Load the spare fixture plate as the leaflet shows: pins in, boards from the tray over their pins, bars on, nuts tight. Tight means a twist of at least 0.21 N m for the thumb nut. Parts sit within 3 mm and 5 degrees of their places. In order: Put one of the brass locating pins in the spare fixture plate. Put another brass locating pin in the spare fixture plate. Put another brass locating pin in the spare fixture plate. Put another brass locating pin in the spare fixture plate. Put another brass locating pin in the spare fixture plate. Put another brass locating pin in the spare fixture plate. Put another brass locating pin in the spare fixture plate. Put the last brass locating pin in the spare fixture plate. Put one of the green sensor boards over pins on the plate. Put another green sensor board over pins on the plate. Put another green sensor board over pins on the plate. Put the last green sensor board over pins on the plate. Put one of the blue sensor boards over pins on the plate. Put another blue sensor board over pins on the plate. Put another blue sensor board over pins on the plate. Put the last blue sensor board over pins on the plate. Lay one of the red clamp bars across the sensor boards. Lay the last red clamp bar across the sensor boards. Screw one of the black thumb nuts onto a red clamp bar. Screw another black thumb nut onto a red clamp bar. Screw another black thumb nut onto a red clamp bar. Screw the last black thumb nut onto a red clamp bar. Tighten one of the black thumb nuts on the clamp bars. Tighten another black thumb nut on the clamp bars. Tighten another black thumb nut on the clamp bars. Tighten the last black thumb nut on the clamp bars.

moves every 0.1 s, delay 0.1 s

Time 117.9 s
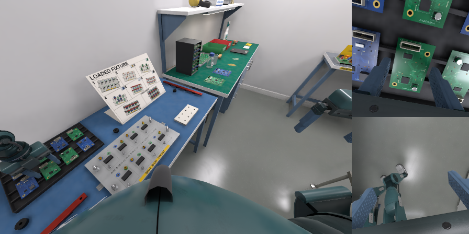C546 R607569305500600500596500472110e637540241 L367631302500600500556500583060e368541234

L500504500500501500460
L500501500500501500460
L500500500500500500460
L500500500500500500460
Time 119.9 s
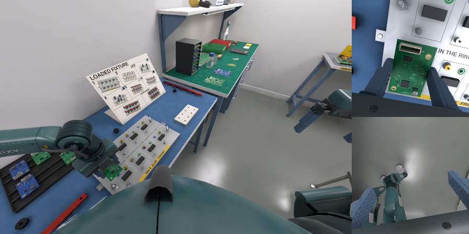C546 R607569305500600500596500472110e637540241 L444616296499600500556501583051e375540266

L520523499
L506515499
L501505499
hold
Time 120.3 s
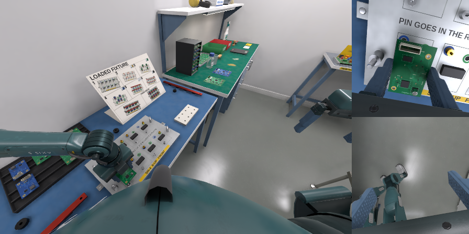C546 R607569305500600500596500472110e637540241 L452623295500600500556500583051e382546278

hold
L500506500
L501511499
L501510499
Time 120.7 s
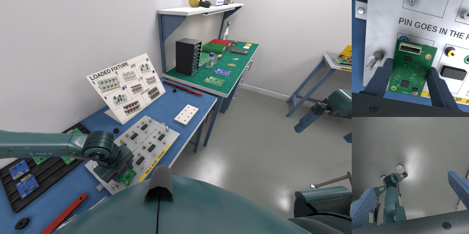C546 R607569305500600500596500472110e637540241 L452624295500600500556500583051e382546278

L500507500
L500504501
L500503500
L500502500
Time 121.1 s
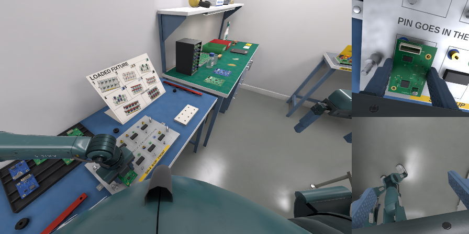C546 R607569305500600500596500472110e637540241 L452628295500600500556500583051e383548278

hold
hold
L500501500
L500503500
L500503500
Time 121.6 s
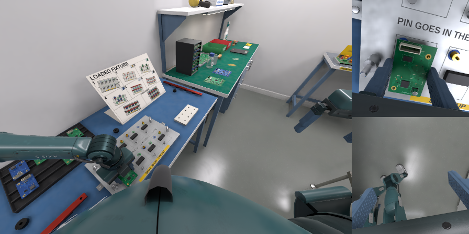C546 R607569305500600500596500472110e637540241 L452629295500600500556500583051e383549278

hold
L500501500
L500501500500500500514
L500501500500500500507
hold
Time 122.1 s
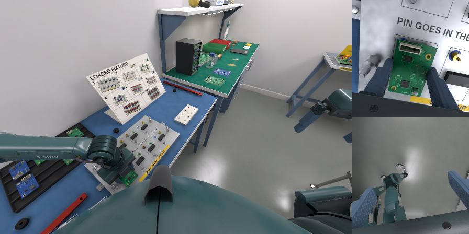C546 R607569305500600500596500472110e637540241 L452629295500600500556500583051e383549278

hold
L499498500
L498489501
L494479504
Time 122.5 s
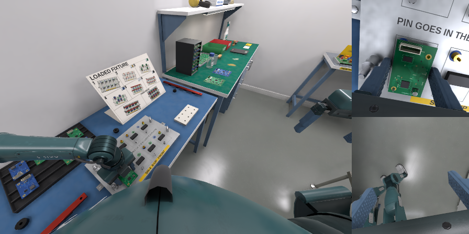C546 R607569305500600500596500472110e637540241 L452629295500600500556500583058e383549278

L479476513500500500503
L462477523
L452483530e480483468
L447489533e486487473
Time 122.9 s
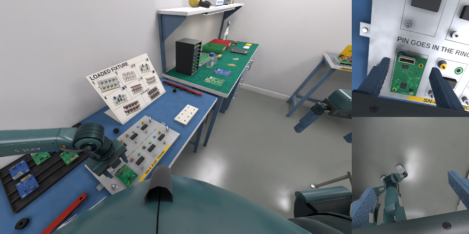C546 R607569305500600500596500472110e636540241 L445621299500600500556500583061e377543270

L446493533
L446495533
L446498533
L446499533
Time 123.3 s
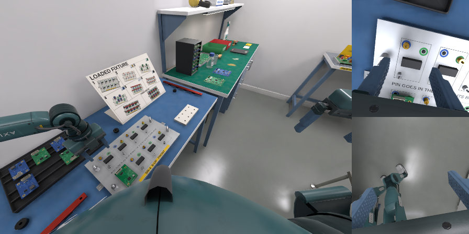C546 R607569305500600500596500472110e637540241 L422616314500600500555500583061e373539260

L446501534
L447502534
L447503533
L447504533e509501520
